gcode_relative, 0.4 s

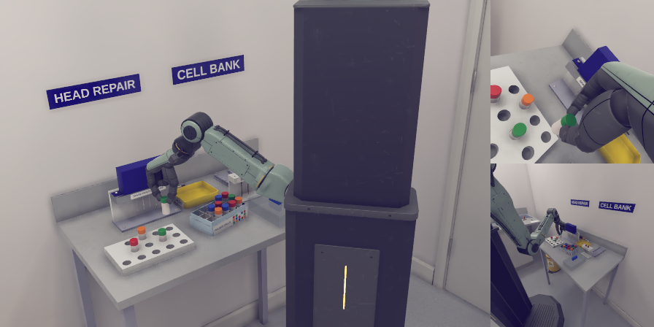R 177 546 132, -1 1 -100, 29 96 0, 8, tips 19 37 148, 21 74 149, 8 53 77, -13 50 68. Base. Camera -1081 -27 821, 89 23 -40, 23 -97 -4

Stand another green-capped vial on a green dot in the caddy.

G91 G1 X43.2 Y-37.0 Z0.0 A-0.2 B-0.1 C-28.3 S0.0
M100 (ring) -1.1 2.3 -1.3
